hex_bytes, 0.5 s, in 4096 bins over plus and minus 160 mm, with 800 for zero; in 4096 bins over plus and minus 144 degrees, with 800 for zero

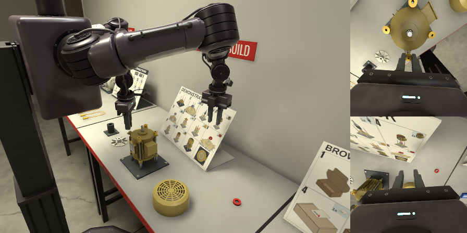R 170 393 786, 0 100 1, 79 0 -61, 27. L -195 438 812, 1 100 0, -10 0 -99, 16. Base. Camera 635, 1 43 90, 100 -2 0

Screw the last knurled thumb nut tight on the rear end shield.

800800800800800800C1F8227DB80E800800800FFF800800800
